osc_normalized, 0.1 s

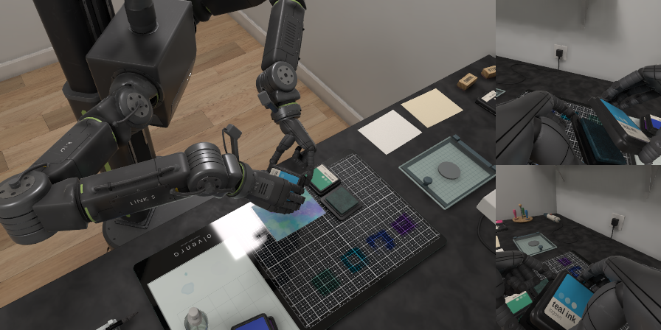R 435 -311 174, 13 58 -81, 97 -23 -1, 70, tips 13 -2 105, 18 81 106, 4 81 105, -10 81 102, -23 78 90. L 448 -260 152, -17 -73 -66, -97 22 1, 49, tips 13 3 105, 13 -80 106, 6 -38 52, -8 -35 47, -18 -35 43. Camera 473 -802 863, -13 60 -79, 98 21 0

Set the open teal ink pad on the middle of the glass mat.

[-0.024, -0.052, -0.009, -0.028, 0.010, -0.013, -0.36, 0.000, 0.000, 0.000, 0.000, 0.000, 0.000, 0.000, 0.000, 0.000, 0.000, 0.000, 0.000, 0.000, 0.000, 0.000, 0.008, -0.006, -0.006, 0.000, 0.000, 0.000, 0.16, 0.000, 0.000, 0.000, 0.000, 0.000, 0.000, 0.000, 0.000, 0.000, 0.000, 0.000, 0.000, 0.000, 0.000, 0.000]
